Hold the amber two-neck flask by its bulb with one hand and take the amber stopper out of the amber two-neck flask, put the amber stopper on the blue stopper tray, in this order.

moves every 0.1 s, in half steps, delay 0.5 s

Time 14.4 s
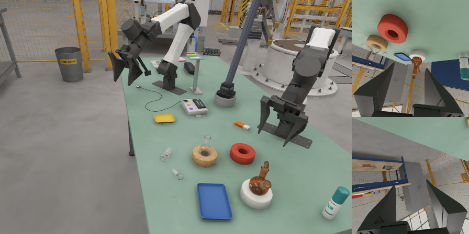C532 R447596464458556429584494445075 L575596381448566446574503433075

hold
R510500489500498500500 L499500496504496501500
R524500473500496500500 L498500492511490503500
R542498454502492500500 L498498484520480505500
R562496435502488500500 L497496480529470509500
R581494421500484500500 L495494474536462511500
R599492411498482500500 L493492467543454516500
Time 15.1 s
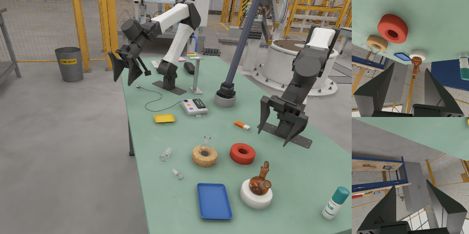C532 R448596463458556429584494446075 L575597381448567446574504433075

R608490406499480502500 L494490462548448519500
R613486403499480502460 L496490460551444520500
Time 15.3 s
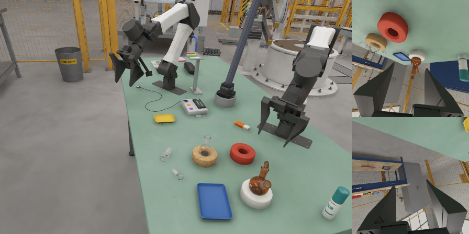C532 R451596460460557428585494448075 L575596380450569447578509438075

R618486404499478502460 L496488462551442520500
R621488407497478503463 L497486464551442522500
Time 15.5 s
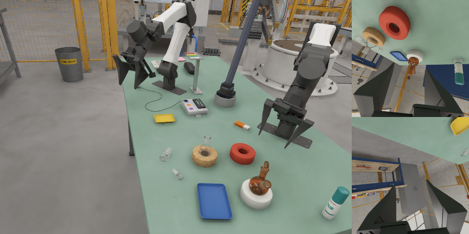C532 R459596453464558427588494452075 L574596377454572449584518449075

R621490409497478503500 L497484466549442523500
R617488408498478500500 L495484466549444523500
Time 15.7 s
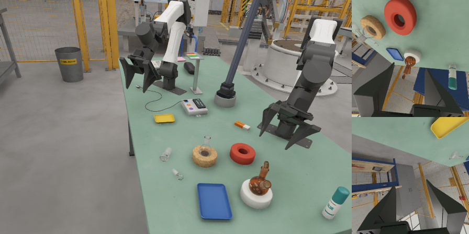C532 R469595444469557424591494458075 L573595373457577452590529466075

R616486406498480500500 L493484467549444523500
R614488407499480502500 L493484467549444523500
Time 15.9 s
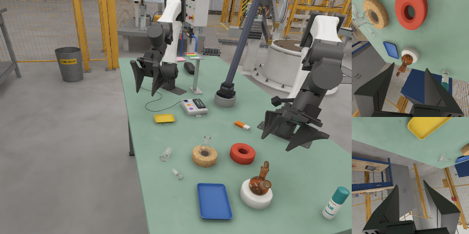C532 R480594435474557422593495465038 L573594369461581457592539489075

R616490404499480502500 L492486469550444524500
R615494402499480502500 L492490469551444522500
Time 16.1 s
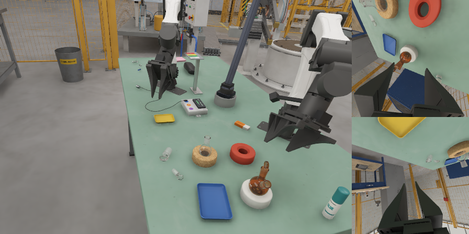C532 R491593427479556420596496472024 L573592365462585463588545513075

R613498403499482502500 L490494469553444522500
R610500404501482504500 L488500468553446522500
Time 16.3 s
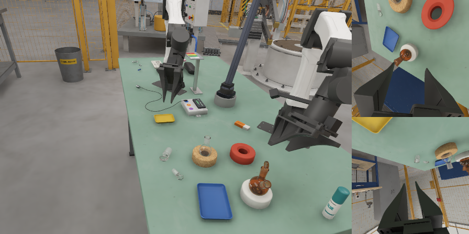C532 R502592418485556418598496479024 L572591362462587469580548536075

R608500404499480504500 L484508471553448520500
R610502404499480504500 L483516475554450517500
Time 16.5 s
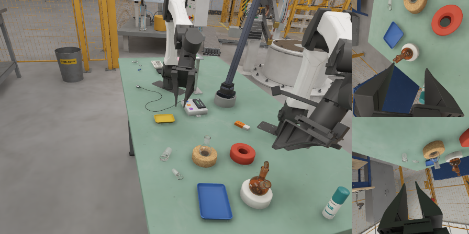C532 R513591408490555417599497485024 L572590359460589476568546557075

R607504409499480504500 L482522480551454514500
R597502417499482504500 L481524484546460511500
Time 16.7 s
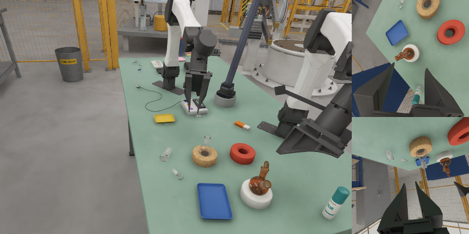C532 R524590399495553416600497492024 L571589356458589484553539575075

R577504439499484502500 L485522489537470509500
R556504461499486502500 L488520495529480507500
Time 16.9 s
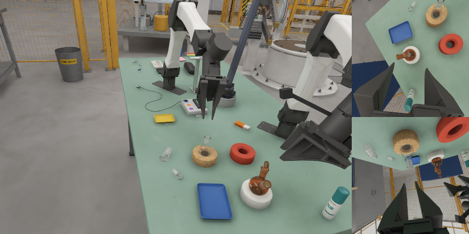C532 R534589389500553415600498498024 L570590353454588491537528589075

R538506478 L489514499519486503500
R522506488500494502500 L493508498511492501500
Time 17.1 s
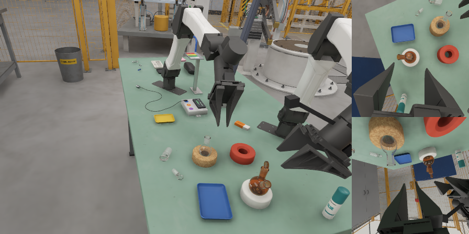C532 R545589380504551414600498504024 L568592351451587499521514597075

R511506495 L498504499507494502500
R506506499
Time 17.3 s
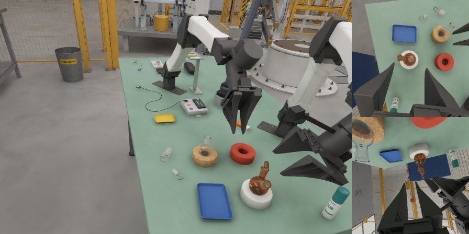C532 R553588373508550414600499509024 L567594349448586504511502599075

hold
hold
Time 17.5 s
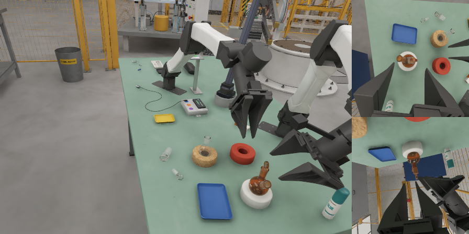C532 R557588371511549414599499512024 L566596349447585507506495600075

L498502499
R503508497496500501500 L495512495504500499500
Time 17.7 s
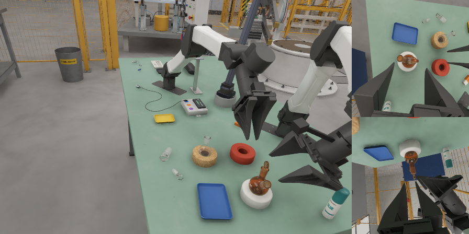C532 R558588370512549414599499513024 L566596349447584508504493600075

R506510492489500499500 L494526491506500499500
R508510483481502497500 L489544488510498499500
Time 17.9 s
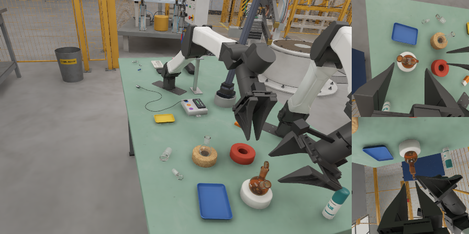C532 R558588370512549414599499513024 L566596349447584508504493600075

R510504473472504495500 L483556492513496501500
R512504466467506494500 L480558501514494507500
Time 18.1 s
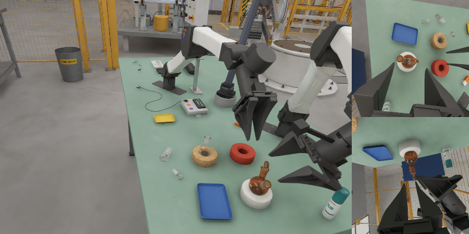C532 R558588370512549414599499513024 L566596349447584508504493600075

R511504464467504494500 L479554514512492514492
R511504464472504495500 L482546517504492517500
